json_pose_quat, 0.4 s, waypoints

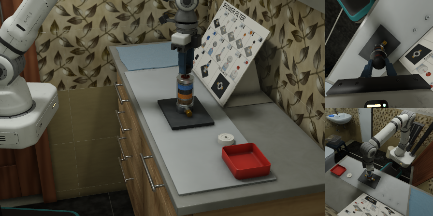R 660 0 1036, 0 0 -100, 45 89 0, 35. Base. Camera 705 -1374 1604, -8 88 -46, 100 9 0
{"arm": {"position": [0.660, 0.000, 1.036], "rotation": [0.002, 0.230, 0.973, -0.002], "gripper": 0.035}, "base": [0.000, 0.000, 0.000]}

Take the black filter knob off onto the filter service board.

{"arm": {"position": [0.660, -0.048, 1.045], "rotation": [0.003, 0.312, 0.950, 0.001], "gripper": 0.024}}
